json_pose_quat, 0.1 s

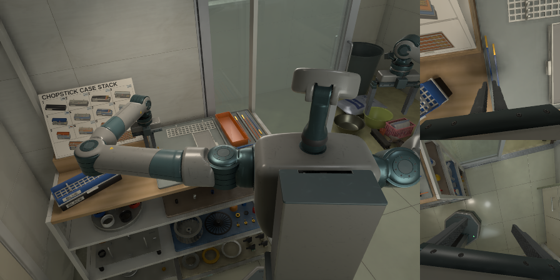R 469 -378 278, 0 0 -100, 0 -100 0, 128. L 448 603 86, 0 0 -100, 35 -94 0, 14. Base. Camera -570 186 951, 78 11 -61, 8 -99 -7
{"right": {"position": [0.469, -0.378, 0.278], "rotation": [0.000, 1.000, 0.000, -0.001], "gripper": 0.128}, "left": {"position": [0.448, 0.603, 0.086], "rotation": [0.002, -0.984, -0.178, -0.002], "gripper": 0.014}, "base": [0.000, 0.000, 0.000]}

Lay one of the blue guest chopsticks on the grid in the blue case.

{"right": {"position": [0.469, -0.377, 0.278], "rotation": [0.000, 1.000, 0.000, 0.000]}, "left": {"position": [0.460, 0.580, 0.050], "rotation": [0.001, -0.984, -0.178, -0.003]}}
